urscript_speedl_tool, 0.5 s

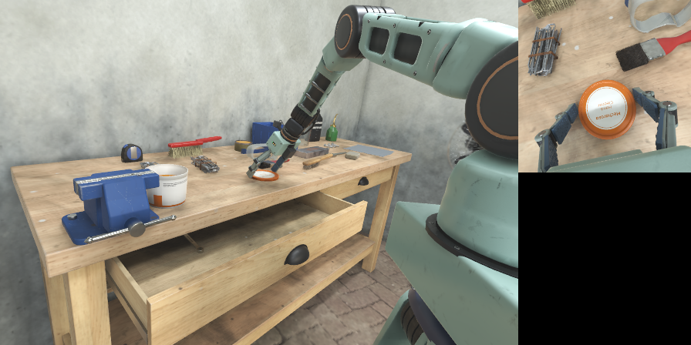R 40 299 1002, -39 83 39, 72 1 70, 117. Camera 1195, 3 29 96, 100 -9 0

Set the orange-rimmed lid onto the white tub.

speedl(in_tool([0.032, -0.093, -0.059, 0.03, 0.01, -0.04]), a=5)
rq_move(49)
